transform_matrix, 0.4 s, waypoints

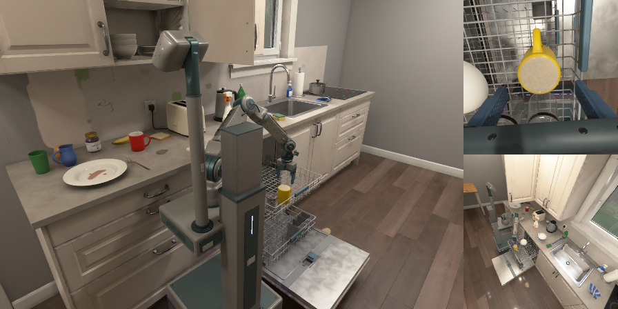R 45 -539 722, 0 0 -100, -100 -8 0, 90. Base. Camera -805 620 1508, 69 -60 -40, -66 -75 -1
matrix: 0.075 -0.997 -0.002 0.045 -0.997 -0.075 0.002 -0.539 -0.002 0.002 -1.000 0.722; gripper: 0.090
base: 0.000 0.000 0.000

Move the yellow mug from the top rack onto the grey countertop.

matrix: 0.098 -0.995 -0.001 0.047 -0.995 -0.098 0.002 -0.539 -0.002 0.001 -1.000 0.649
